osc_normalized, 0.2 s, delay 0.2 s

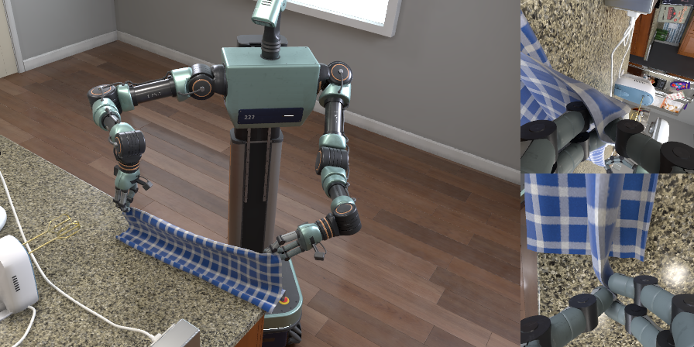R 391 -496 1025, -7 -13 -99, 84 -54 1, 0, tips 0 -4 144, 12 9 145, -12 4 148. L 678 -96 1052, 14 -94 -32, 23 -28 93, 0, tips 0 4 145, 12 -5 148, -12 -4 147. Camera 1742 -362 2061, -81 17 -56, 17 98 6

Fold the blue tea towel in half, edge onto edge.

[0.088, -0.071, 0.129, 0.033, -0.062, 0.034, 1.00, 0.000, 0.000, 0.000, 0.000, 0.000, 0.000, 0.000, 0.000, 0.000, 0.077, -0.060, 0.150, -0.070, 0.089, 0.079, 1.00, 0.000, 0.000, 0.000, 0.000, 0.000, 0.000, 0.000, 0.000, 0.000]
